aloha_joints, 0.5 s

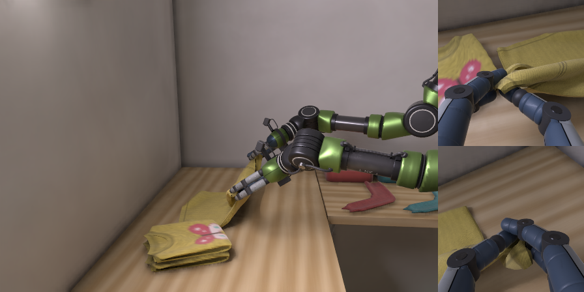R joints 11 17 76 59 -54 54, 751 -258 113, 79 -8 -61, -18 -98 -12, 0, tips 0 -1 144, 12 -2 145, -12 7 147. L joints -7 10 88 43 -55 54, 701 98 114, 82 0 -57, -10 -98 -15, 0, tips 0 -5 142, 12 -13 151, -12 -23 145. Torso joints 648. Base. Camera 443 1049 467, 31 -93 -23, -95 -31 -3
[-0.119, 0.169, 1.529, 0.749, -0.968, 0.951, 0.00, 0.000, -0.005, 0.142, 0.012, -0.013, 0.151, -0.012, -0.023, 0.145, 0.184, 0.292, 1.332, 1.023, -0.945, 0.936, 0.00, 0.000, -0.001, 0.144, 0.012, -0.002, 0.145, -0.012, 0.007, 0.147, 0.648, 0.000, 0.000, 0.000]

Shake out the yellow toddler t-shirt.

[-0.162, 0.005, 1.605, 0.767, -0.877, 0.916, 0.00, 0.000, -0.012, 0.138, 0.012, 0.012, 0.140, -0.012, -0.023, 0.144, 0.230, 0.130, 1.432, 1.069, -0.959, 0.850, 0.00, 0.000, 0.026, 0.126, 0.012, -0.022, 0.132, -0.012, -0.019, 0.134, 0.648, 0.000, 0.000, 0.000]
